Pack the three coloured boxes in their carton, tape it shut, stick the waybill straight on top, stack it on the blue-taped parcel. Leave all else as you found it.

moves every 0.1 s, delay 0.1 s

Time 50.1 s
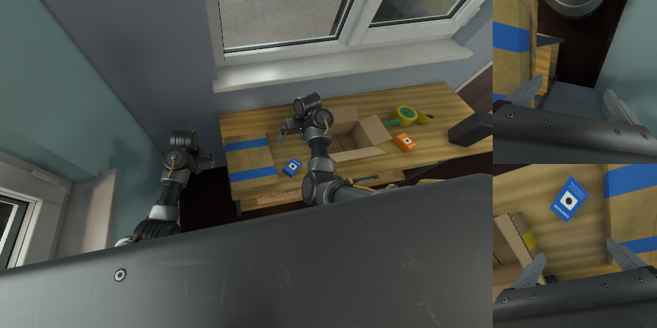C562 R552675376500600500402500481110e555629300 L447682343500600500402500481110e438633266

hold
R499496501503500501500 L500494501503500500500
R497489503507500501500 L500485504507500501500
R494479506513500502500 L499470509513500503500
R491468509520500504500 L498454513520500505500
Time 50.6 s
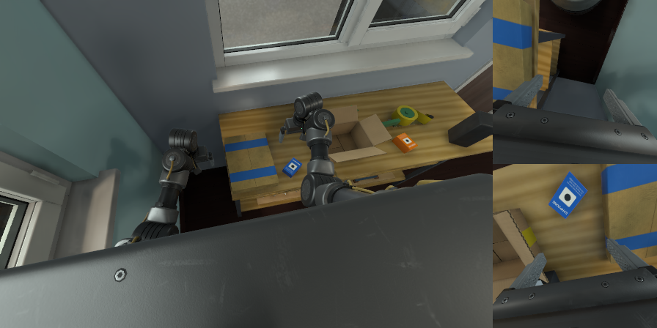C562 R551672376499600507402500481110e554630299 L447678344499600507402500481110e437634265

R491467509521500504500 L498453512521500504500
R493474507516500503500 L499464509516500502500
R496485505509500502500 L500480506509500501500
L500492504
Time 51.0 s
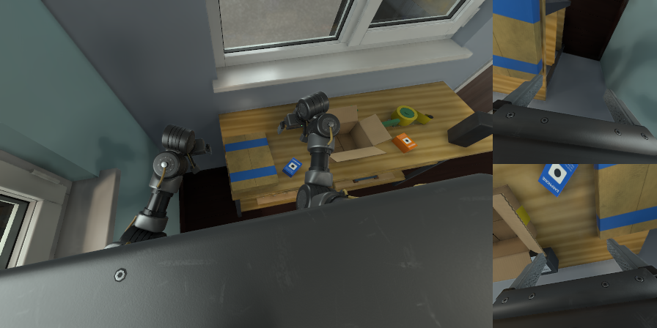C561 R548660380494595532402500481110e551633292 L447661350494594532402500481110e429635262

hold
R501501500500500500500
hold
B500500498
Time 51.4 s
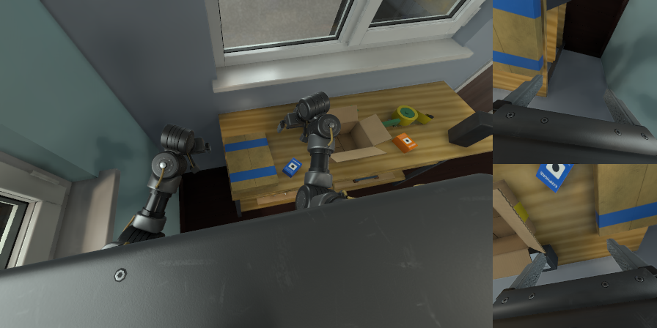C562 R548659380493594533402500481110e550633291 L447660350494594533402500481110e427635261

B500500493
R500500500 B500500485
B500500477
R502500500 L502500500 B500500470
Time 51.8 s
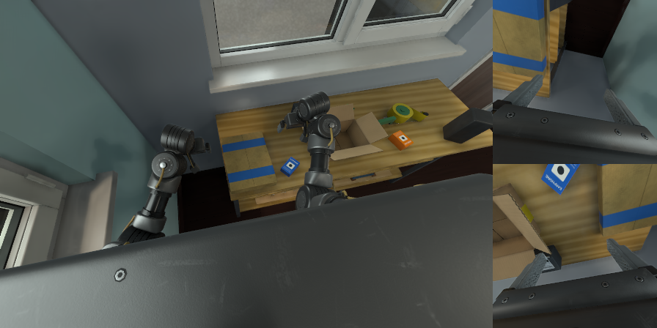C562 R548659380494594533402500481110e550633291 L447660350494594533402500481110e428635261

B500500464
L501499500 B500500457
B500500451
B500500445
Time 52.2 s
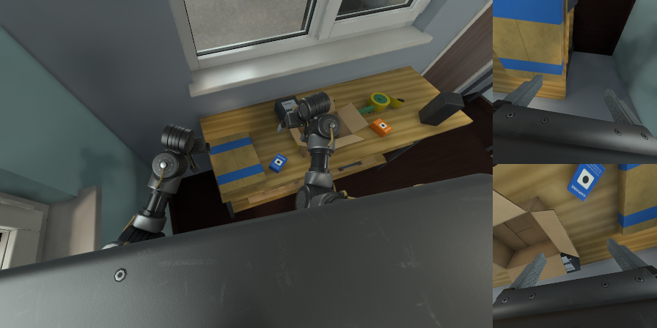C562 R549659380494594533402500481110e549633292 L447660350494594533402500481110e427635260

R501500499 B500500440
L501500500 B500500435
R501500499 B500500430
B500500427
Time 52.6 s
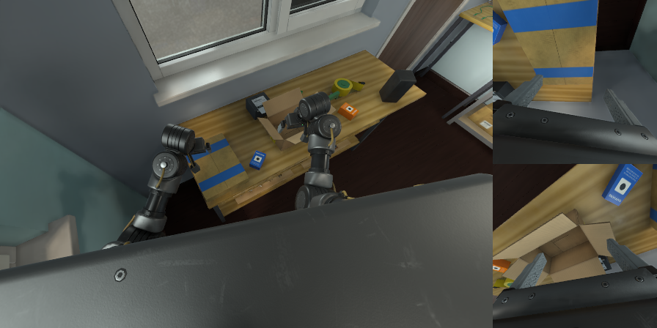C562 R549659380494594533402500481110e548633292 L447660350494594533402500481110e427635260

B500500424
B500500420
B500500419
B500500417
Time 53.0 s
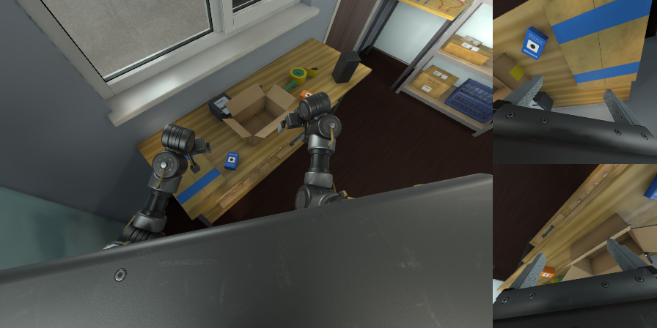C562 R549659380493594533402500481110e548633292 L447660350494594533402500481110e427635260

B500500417
B500500417
B500500418
B500500420
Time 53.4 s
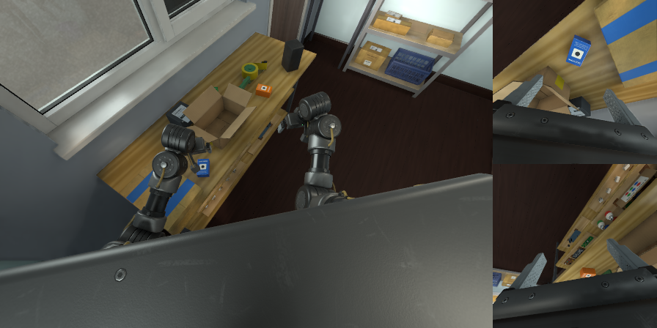C562 R549659380493594533402500481110e548633292 L447660350494594533402500481110e427635260

B500500420
B500500424
B500500427
B500500431
